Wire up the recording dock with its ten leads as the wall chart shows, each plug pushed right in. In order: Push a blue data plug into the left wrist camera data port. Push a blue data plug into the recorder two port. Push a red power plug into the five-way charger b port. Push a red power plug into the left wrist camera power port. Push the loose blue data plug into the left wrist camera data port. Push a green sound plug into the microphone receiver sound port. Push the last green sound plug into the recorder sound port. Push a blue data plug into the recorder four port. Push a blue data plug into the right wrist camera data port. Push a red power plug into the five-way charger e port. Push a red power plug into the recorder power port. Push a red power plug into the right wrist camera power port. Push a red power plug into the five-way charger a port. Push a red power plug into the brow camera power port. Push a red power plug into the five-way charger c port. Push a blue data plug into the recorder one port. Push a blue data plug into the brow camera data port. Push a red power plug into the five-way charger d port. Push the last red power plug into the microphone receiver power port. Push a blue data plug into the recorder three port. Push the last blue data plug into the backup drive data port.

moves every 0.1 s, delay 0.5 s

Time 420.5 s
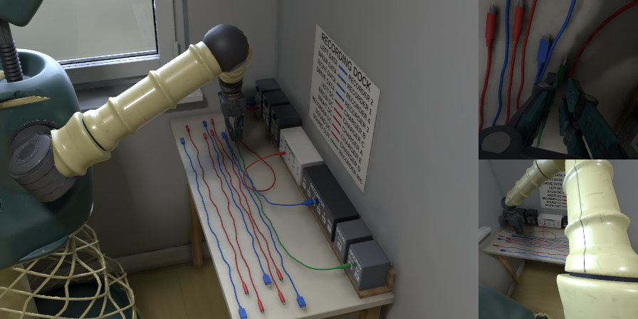C536 R495775671509600502597490524014e490648572

R498503500498500508500
R501504500498500511500
R502505500498500511500
R501504500498500508500
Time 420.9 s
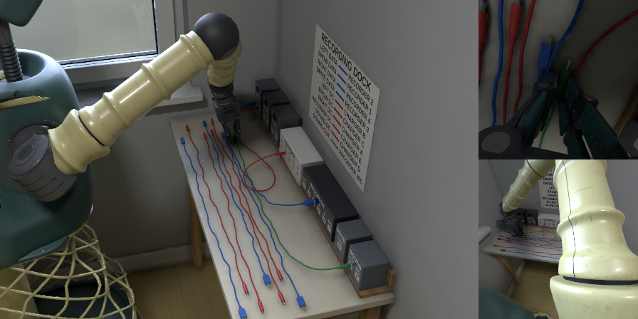C536 R494779671519598504595481524014e485644578

R501503500498500505500
R500502500499500503500
R500502500500500502500
hold
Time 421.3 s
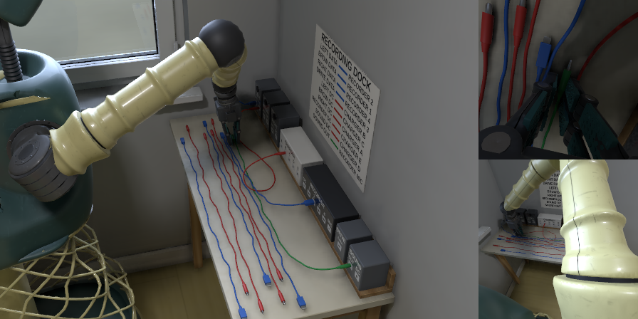C536 R493780671510599503597489524014e489649575

hold
R500502500500500500493
R500502500500500500493
R500502500500500500493
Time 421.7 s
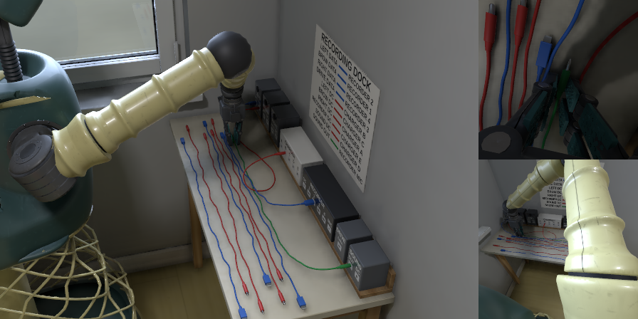C536 R493780671501600500597499524014e493655572

R500501500500500500495
hold
hold
hold
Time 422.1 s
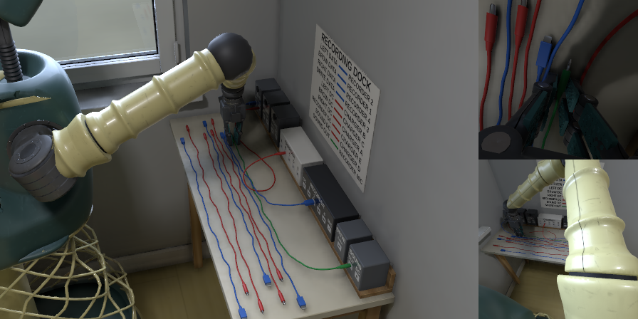C536 R493780671500600500597500524014e493655572

hold
R500491500
R500479501500502500500e499490492
R500463501500506500500e496482488
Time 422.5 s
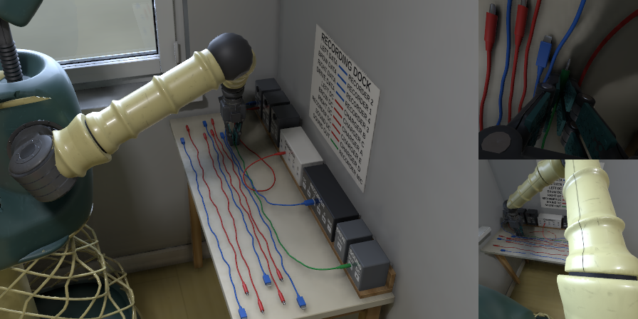C536 R493781671500600499597500524008e493655572

R501454498500509500500e492474486
R503451492500513500500e491469481
R506456482500516500500
R512471467500516501500
R516487456500516501500e500482461
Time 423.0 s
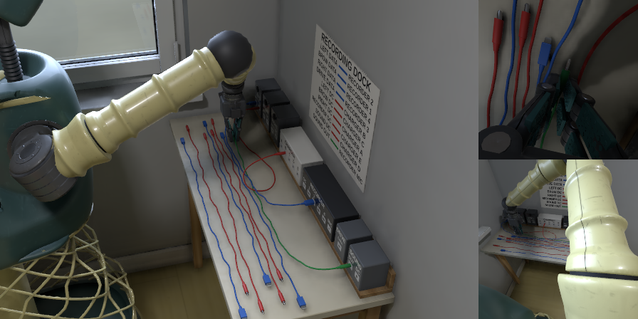C536 R493775671500600500598500522008e493653571

R520495451500516501500e502487459
R520499449499515500500e501488459
R518499450499514500500e500489461
R518500449499515500500e499490461
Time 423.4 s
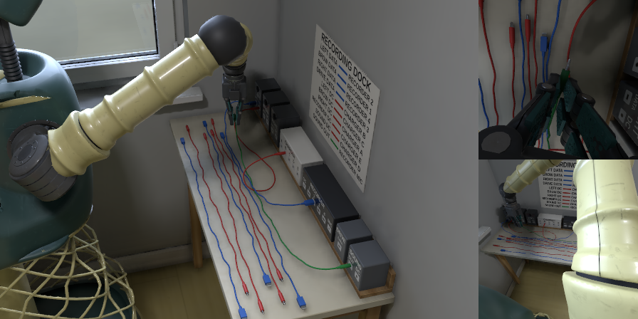C536 R495755665501600500600499502008e489640563

R519500449499515500500e498490460
R519500448499515500500e497492460
R519499449499515500500e495492461
R519499450499515500500e494493462
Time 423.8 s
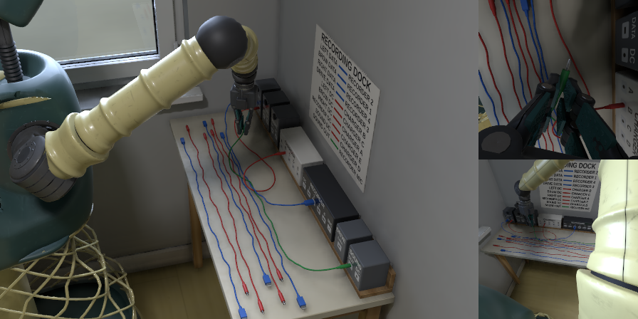C536 R503753644500600500598500479008e490633545

R518500450499514500500e494495463
R518500450499514500500e493495462
R518500449500515500500e492496462
R519499450500515500500e491497463
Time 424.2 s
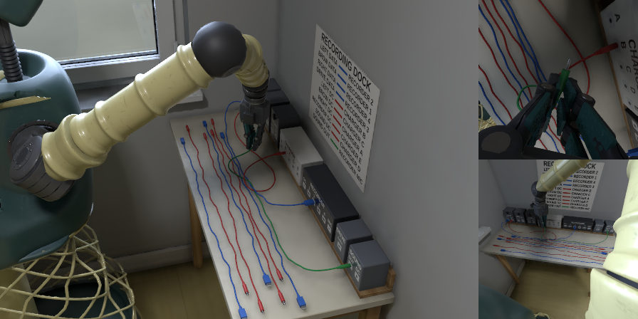C536 R512753622500600500590500457008e489629527

R519499449499515500500e490499464
R518499450499515500500e490500466
R518500450499515500500e489500466
R518499450499514500500e489501467
